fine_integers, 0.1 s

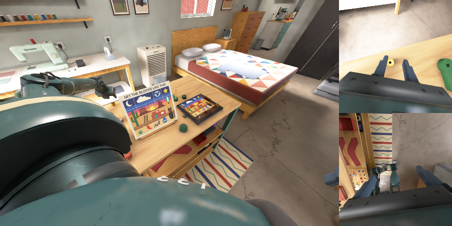R 356 -216 319, 0 0 -100, 0 -100 0, 110. L 348 812 81, 37 40 -84, 73 -68 1, 40. Base. Head 39 44. Camera 92 52 573, 56 46 -69, 64 -77 0
35592,-21590,31899,-31415,4,-3,11000,34820,81162,8071,-25810,-11269,-7676,4023,0,0,0,6893,7662

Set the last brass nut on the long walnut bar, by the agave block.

35609,-21602,31881,-31414,3,2,11000,34529,81291,7974,-25807,-11268,-7675,4023,-22,5,-1,6886,7663
